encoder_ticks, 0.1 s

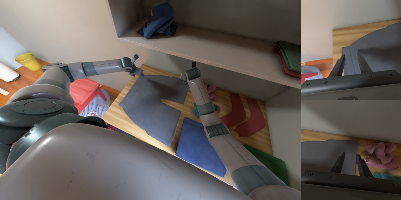R joints 39 0 -40 83 3 -86 40, 756 -8 892, 57 -1 -82, 0 -100 1, 45. L joints 47 59 -66 105 39 -58 53, 672 387 891, 57 0 -82, 0 -100 0, 45. Torso joints 808. Base. Head 25 58. Camera 119 32 1518, 48 22 -85, 42 -91 0
2495,2050,1592,2988,2079,1069,2502,45,2584,2721,1295,3248,2488,1387,2651,45,808,0,0,2048,2333,2707

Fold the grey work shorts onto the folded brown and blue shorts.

2533,2032,1601,2880,2090,1142,2483,45,2595,2694,1294,3185,2501,1408,2616,45,808,0,0,2048,2331,2707
